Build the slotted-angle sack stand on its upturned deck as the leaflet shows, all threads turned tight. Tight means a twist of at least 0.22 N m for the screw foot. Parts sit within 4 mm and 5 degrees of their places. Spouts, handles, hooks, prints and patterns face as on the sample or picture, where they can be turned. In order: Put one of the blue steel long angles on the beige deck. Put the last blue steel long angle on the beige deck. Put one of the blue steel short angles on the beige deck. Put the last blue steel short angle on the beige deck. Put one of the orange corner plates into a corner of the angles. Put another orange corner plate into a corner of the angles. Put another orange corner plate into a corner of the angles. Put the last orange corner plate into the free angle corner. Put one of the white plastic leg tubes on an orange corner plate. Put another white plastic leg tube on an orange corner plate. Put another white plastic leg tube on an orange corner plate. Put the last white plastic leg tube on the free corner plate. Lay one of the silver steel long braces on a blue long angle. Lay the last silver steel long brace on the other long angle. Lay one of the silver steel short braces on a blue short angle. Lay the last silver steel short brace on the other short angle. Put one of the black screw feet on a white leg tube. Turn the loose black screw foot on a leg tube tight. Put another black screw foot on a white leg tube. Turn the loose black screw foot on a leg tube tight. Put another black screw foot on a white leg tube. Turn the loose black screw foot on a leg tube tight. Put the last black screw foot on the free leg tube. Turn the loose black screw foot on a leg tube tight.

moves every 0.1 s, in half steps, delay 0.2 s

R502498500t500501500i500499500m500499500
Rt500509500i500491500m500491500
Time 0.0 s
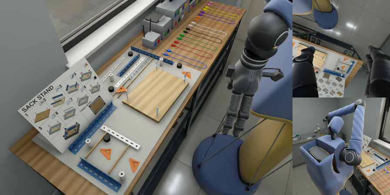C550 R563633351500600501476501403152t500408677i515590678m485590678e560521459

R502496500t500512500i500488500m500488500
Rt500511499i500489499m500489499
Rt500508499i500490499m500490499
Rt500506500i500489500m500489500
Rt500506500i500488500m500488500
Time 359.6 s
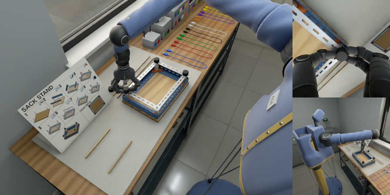C550 R467722447499600500400499496025t500476658i515522660m485524660e553597502

R498498502500514500500
R500498502500514500500
R500498502500516498500
R498498502500516498500
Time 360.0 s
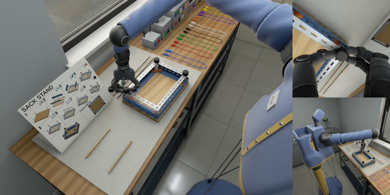C550 R467722447499600500400499506025t500476658i515522660m485524660e552597502

R500498502502516500500
R500498502502516500500
R502498498500496500500
hold
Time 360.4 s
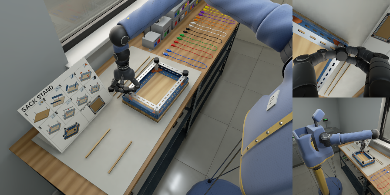C550 R467722447499600500401499515025t500475658i515522660m485524660e553598502

hold
hold
R500498498500500498500
Rt500511495i500490495m500489495
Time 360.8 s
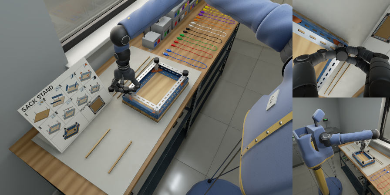C550 R467722447498600500401498515025t500476658i515522660m485524660e553598502

Rt500503499i500497499m500497499
Rt500499500i500501500m500501500
Rt500498500i500503500m500503500
Rt500497500i500504500m500504500
Rt500497500i500504500m500504500
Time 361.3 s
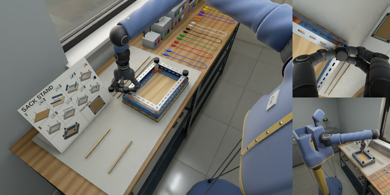C550 R467722447499600500401499515027t500474658i515522660m485524660e553598502

R502496496m500502500
hold
Ri500502500
hold
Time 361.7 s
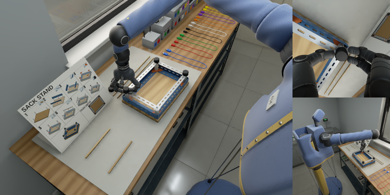C550 R467722447499600500401499515034t500471658i515526660m485528660e553598502

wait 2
R500494498t500498501i500502500m500502500
R500482498
R500468498500496500500m500502500
R496460502500484500500t500499500
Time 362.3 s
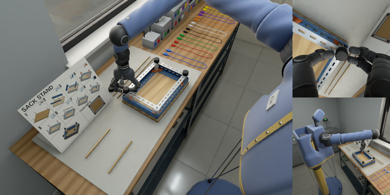C550 R467722447499600500401499515036t500470658i515529660m485529660e553598502

R490462507500470500500e498474496
R481476513500450498500e492476494
R475488519500434498500e485484489
R473502520498426498500e481490487
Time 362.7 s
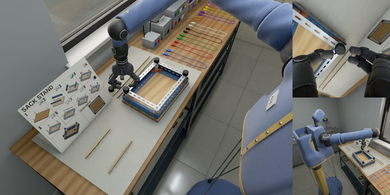C550 R466715448499600500400499498040t500468659i515530660m485530660e553593502

R473512520498422500500e479494485
R473514522500420500500e479494485
R473512524500420500500e477494483
R473512522498420500500e471494478
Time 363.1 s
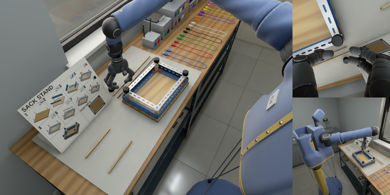C550 R460716453501600498413500451040t500468659i515530660m485530660e550590499

R473514522498420500500e473496480
R471514522498418502500e471496478
R471516520498418502500e469496476
R473516522498420502500e469496474
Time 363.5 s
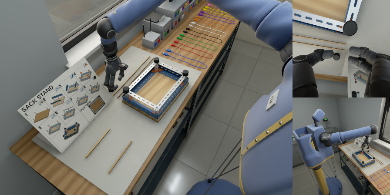C550 R453720459503600498464499407040t500468659i515530660m485530660e544587495

R473514522498420502500e468494472
R473514524498420502500e466496470
R473512522498422502500e468504472
R477514521498428502500e475534485
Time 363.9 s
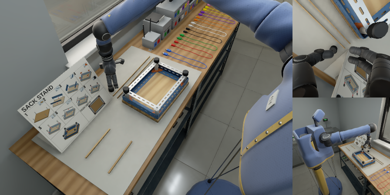C550 R447724464504600497517496402040t500468659i515530660m485530660e538585489

R479512517498438502500e486552497
R485516515498450502500e488552497
R489520509498464500500e488544495
R494518504500480500500e488532493
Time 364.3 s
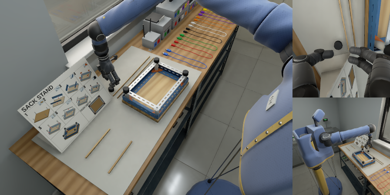C550 R441728469505600496569494428040t500468659i515530660m485530660e534589486

R498514498500492502500
hold
hold
R502512498
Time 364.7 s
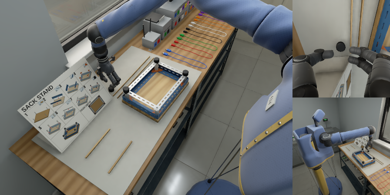C550 R439732470505600496578493438040t500468659i515530660m485530660e532595486

R504530498
R504548498
R502552500502500500500t500505500i500495500m500496500
R502544498t500506500m500495500
